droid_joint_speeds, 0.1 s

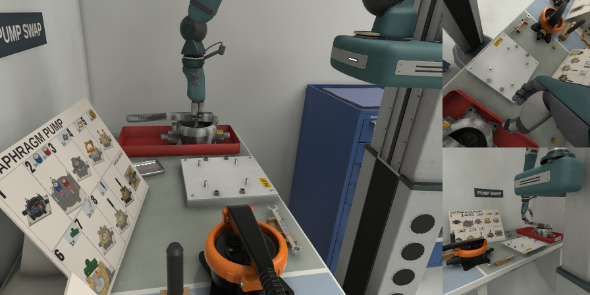R joints 16 50 104 26 -110, 503 -165 202, 5 -60 -80, -6 80 -60, 44, tips 15 18 125, 21 76 126, 4 76 125. Torso joints 863. Base. Camera 455 800 478, -3 -92 -39, -100 2 4

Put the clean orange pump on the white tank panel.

[-0.50, -0.10, 0.27, -0.17, 0.50, 0.55, 0.000, 0.000, 0.000, 0.000, 0.000, 0.000, 0.000, 0.000, 0.000, 0.000, 0.000, 0.000, 0.00]
